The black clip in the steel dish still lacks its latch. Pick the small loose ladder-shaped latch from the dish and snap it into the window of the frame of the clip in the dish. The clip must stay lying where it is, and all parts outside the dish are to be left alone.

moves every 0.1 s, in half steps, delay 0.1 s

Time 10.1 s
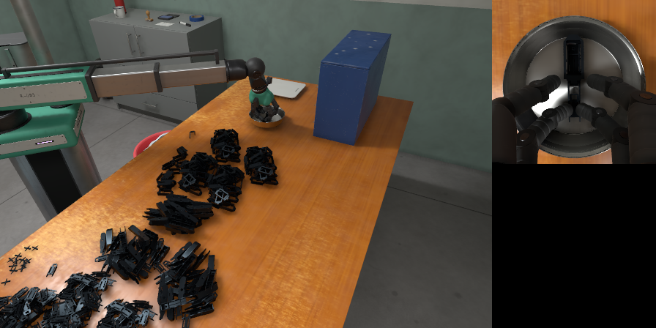C538 R518667547517594530588499452027t518479647i518522647m482509646r482491646e483610525

R498498500502500498500
R498496498504500499500m500494498r500506498
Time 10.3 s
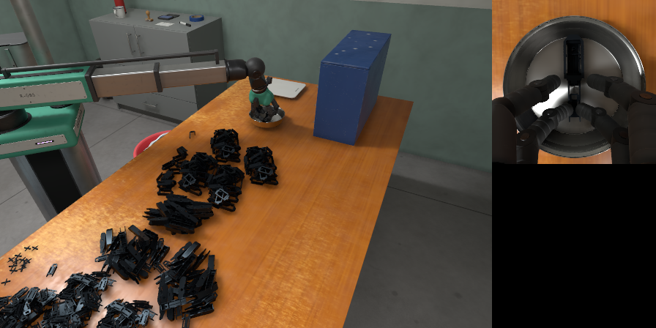C538 R518667547517594530588499452027t518479647i518522647m482509647r482491647e483610524

R497496495504500499500m500493497r500507497
R495498493
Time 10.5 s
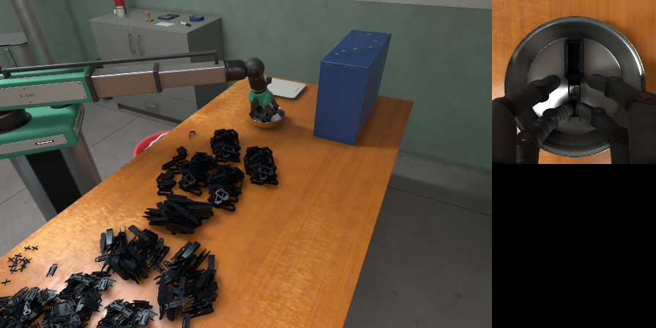C538 R518667546518593532588500452027t518479647i518522647m482509647r482491647e482610523

R495498491
R495498491
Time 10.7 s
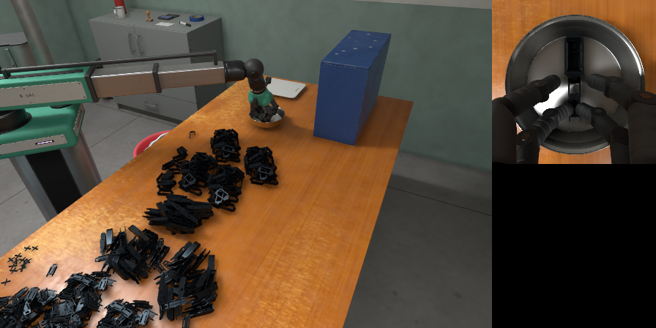C538 R518667545518593532588500452027t518479647i518522647m482509647r482491647e482610522

R497500493502500500500
hold
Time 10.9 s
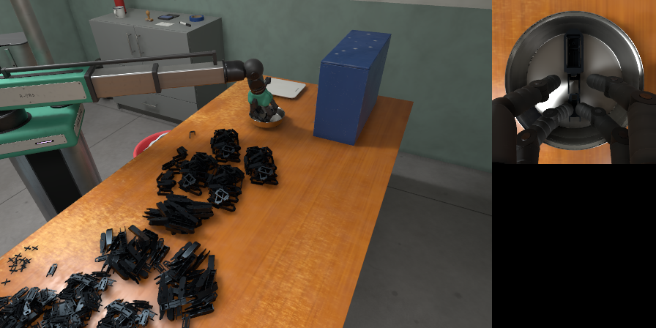C538 R517667545518593533588500452027t518479647i518522647m482509647r482491647e481610521

hold
hold
